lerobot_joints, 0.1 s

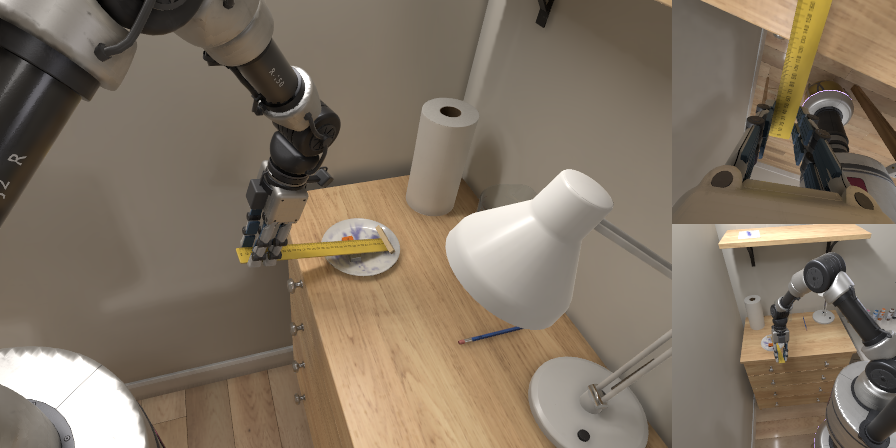R joints 5 46 99 19 49 18, 480 22 109, -18 26 -95, -62 -78 -9, 33. Torso joints 119. Camera 63 -335 690, 64 33 -70, 49 -87 4
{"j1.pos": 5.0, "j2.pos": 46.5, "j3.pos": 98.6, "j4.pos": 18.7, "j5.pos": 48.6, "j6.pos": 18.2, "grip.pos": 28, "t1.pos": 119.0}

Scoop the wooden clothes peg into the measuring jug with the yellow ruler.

{"j1.pos": 0.5, "j2.pos": 49.8, "j3.pos": 92.0, "j4.pos": 14.7, "j5.pos": 50.7, "j6.pos": 32.5, "grip.pos": 0, "t1.pos": 119.0}
